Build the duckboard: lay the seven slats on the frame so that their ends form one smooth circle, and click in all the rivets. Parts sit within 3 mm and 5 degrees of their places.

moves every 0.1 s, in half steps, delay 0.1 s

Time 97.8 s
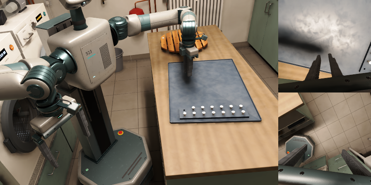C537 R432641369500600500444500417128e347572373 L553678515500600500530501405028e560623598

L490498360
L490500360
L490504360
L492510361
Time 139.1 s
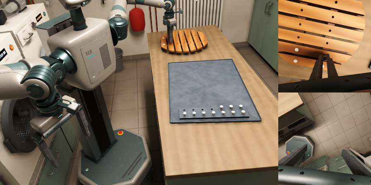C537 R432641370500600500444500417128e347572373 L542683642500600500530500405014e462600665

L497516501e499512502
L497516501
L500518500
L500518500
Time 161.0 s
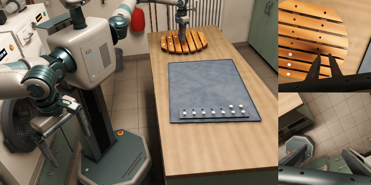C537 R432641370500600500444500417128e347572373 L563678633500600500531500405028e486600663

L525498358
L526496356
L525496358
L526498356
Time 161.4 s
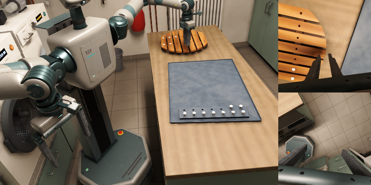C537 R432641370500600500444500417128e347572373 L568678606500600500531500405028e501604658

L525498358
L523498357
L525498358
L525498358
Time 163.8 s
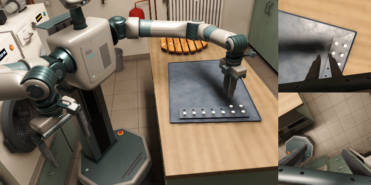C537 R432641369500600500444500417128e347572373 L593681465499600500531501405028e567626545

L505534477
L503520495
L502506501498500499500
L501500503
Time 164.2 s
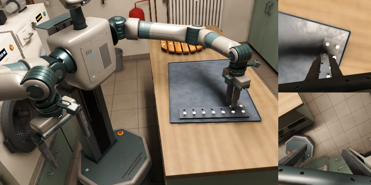C537 R432641369500600500444500417128e347572373 L594687457500600500530500405028e565628537

hold
hold
hold
hold
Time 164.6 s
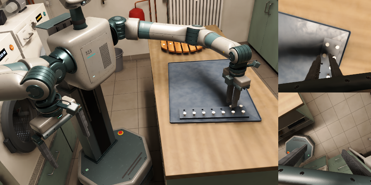C537 R432641369500600500444500417128e347572373 L594687457500600500530500405028e565629537

L500498507
hold
hold
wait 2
L499518502
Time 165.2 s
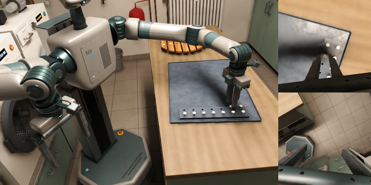C537 R432641369500600500444500417128e347572373 L594687458500600500530500405028e565629538

L499536502
L499540502
L499528502
L499512502
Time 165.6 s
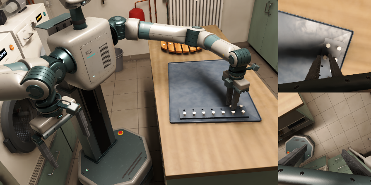C537 R432641369500600500444500417128e347572373 L594692458500600500530500405028e565631538

hold
hold
L501498503500500500472
hold
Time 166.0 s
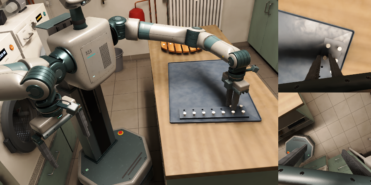C537 R432641369500600500444500417128e347572373 L594693458500600500530500405027e565632538

hold
hold
L499496502
L498480503
L497460508
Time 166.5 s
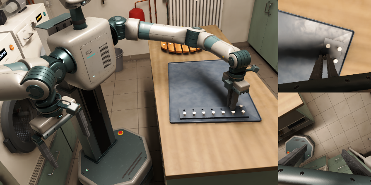C537 R432641369500600500444500417128e347572373 L594693458500600500530500405014e565632537

L495434527
L489420552
L480428586
L475446616
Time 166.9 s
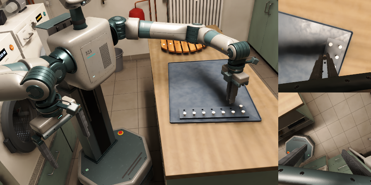C537 R432641369500600500444500417128e347572373 L593683462500600500530500405014e566628541

L470470636
L467486644
L466496646
L467500644
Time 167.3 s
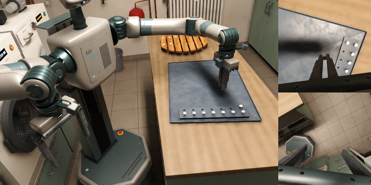C537 R432641369500600500444500417128e347572373 L590678480501600499530499405014e567626562

L467500644
L466500646e469492638
L466500646
L466500646
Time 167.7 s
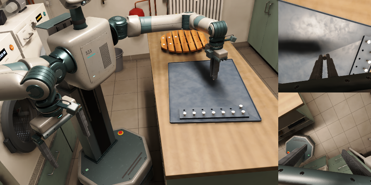C537 R432641369500600500444500417128e347572373 L584678507501600499530499405014e564626585

L466502646
L467500644
L465500643
L465500643
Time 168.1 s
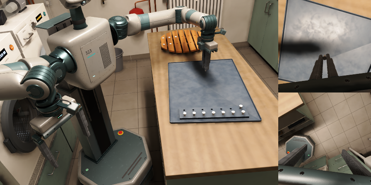C537 R432641369500600500444500417128e347572373 L579678531500600499530499405014e555624609

L465500643
L465498643
L468498643
L468498643
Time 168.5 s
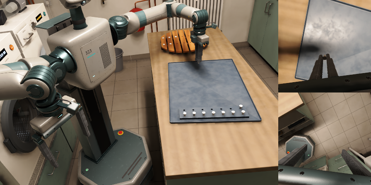C537 R432641369500600500444500417128e347572373 L574678554500600500530500405014e542620630

L466500642
L465500643
L465498643e382454577
L466498642e379460571
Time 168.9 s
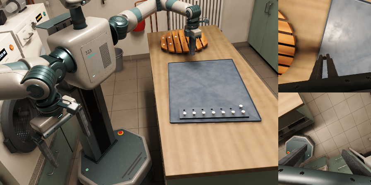C537 R432641370500600500444500417128e347572373 L569679578500600500530500405014e523612646

L468498643e380464560
L468498643e385460549
L466500642e388460541
L466500642e392466534
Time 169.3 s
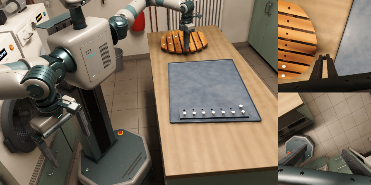C537 R432641370500600500444500417128e347572373 L565679598500600499530499405014e503605657

L465500643e399472527
L466502642e404480523
L467506637
L469512629
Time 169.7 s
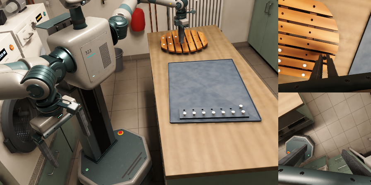C537 R432641370500600500444500417128e347572373 L559679622500600499530500405014e486600662

L475518605
L481522576
L489516540
hold
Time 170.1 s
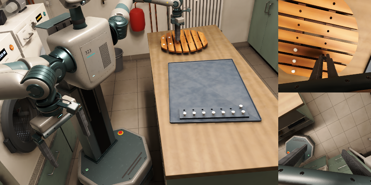C537 R432641370500600500444500417128e347572373 L555682640500600499530499405014e476598664

hold
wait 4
L497500498
hold
hold
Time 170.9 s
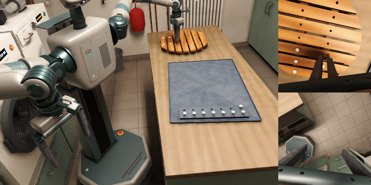C537 R432641370500600500444500417128e347572373 L555683643500600500530500405014e475598664

L498498499
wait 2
L497502501
L496506500
L496512500
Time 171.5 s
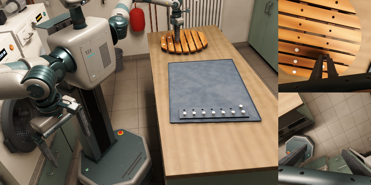C537 R432641370500600500444500417128e347572373 L555683642500600500530500405014e475598664

L497514498
L498518499
L498518499
hold
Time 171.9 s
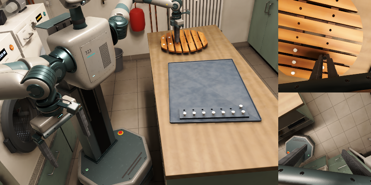C537 R432641370500600500444500417128e347572373 L555686642500600500530500405014e475598664

hold
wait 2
L499500502498500499510
L499498502498500499508
L499486502
